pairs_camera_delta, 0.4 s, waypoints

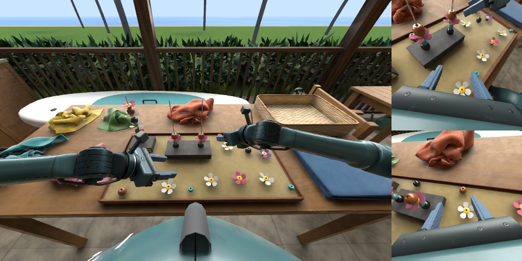R 131 24 556, -30 7 95, 91 -27 31, 65. L -97 124 447, 60 24 76, 57 55 -62, 65. Base. Head 0 41. Camera 483, 0 -75 -66

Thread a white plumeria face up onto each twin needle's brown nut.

R: position x=+18 y=+21 z=+27 rotation rx=+0.0 ry=+3.0 rz=+1.9 | L: position x=+2 y=+47 z=-9 rotation rx=-0.1 ry=+3.1 rz=+2.6 | base forward=+0 left=+0 turn_left=+0.0
